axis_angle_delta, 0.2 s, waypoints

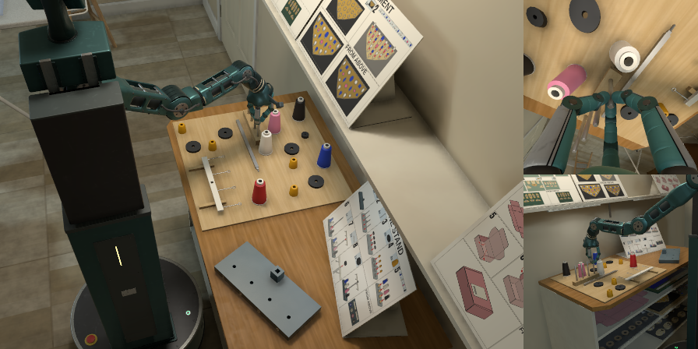R 253 -583 117, 0 0 -100, -2 100 0, 4, tips 0 -10 152, 9 5 152, -9 5 152. Base. Camera -1142 -76 1440, 63 -24 -74, -32 -95 4

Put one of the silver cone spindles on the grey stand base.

position: 0.0 0.0 0.7; gripper: 2.2; thumb: 0.0 2.2 -1.5; index: -2.9 -1.7 -2.4; middle: 2.9 -1.6 -2.4
